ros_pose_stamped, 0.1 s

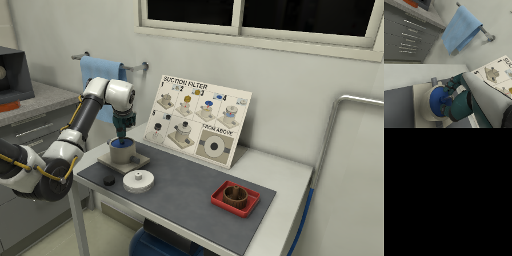R 572 -240 119, 1 0 -100, 92 40 1, 29, tips 15 25 124, 25 69 125, 6 69 125, -10 41 58, -22 40 52. Base. Camera -234 -650 568, 89 17 -42, 20 -98 4
pose: {position: {x: 0.5717, y: -0.2403, z: 0.1188}, orientation: {x: 0.547, y: 0.837, z: 0.005, w: 0.004}}
gripper: {position: 0.0289}
thumb: {thumb_x: 0.0147, thumb_y: 0.0249, thumb_z: 0.1243}
index: {index_x: 0.0249, index_y: 0.0685, index_z: 0.1255}
middle: {middle_x: 0.0063, middle_y: 0.0691, middle_z: 0.1253}
ring: {ring_x: -0.0097, ring_y: 0.0409, ring_z: 0.0576}
little: {little_x: -0.0218, little_y: 0.0404, little_z: 0.0521}
base: {forward: 0.0000, left: 0.0000, turn_left: 0.000}

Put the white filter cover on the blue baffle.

pose: {position: {x: 0.5715, y: -0.2408, z: 0.1550}, orientation: {x: 0.547, y: 0.837, z: 0.004, w: 0.004}}
gripper: {position: 0.0337}
thumb: {thumb_x: 0.0146, thumb_y: 0.0219, thumb_z: 0.1242}
index: {index_x: 0.0235, index_y: 0.0709, index_z: 0.1254}
middle: {middle_x: 0.0061, middle_y: 0.0719, middle_z: 0.1253}
ring: {ring_x: -0.0097, ring_y: 0.0399, ring_z: 0.0616}
little: {little_x: -0.0218, little_y: 0.0394, little_z: 0.0551}
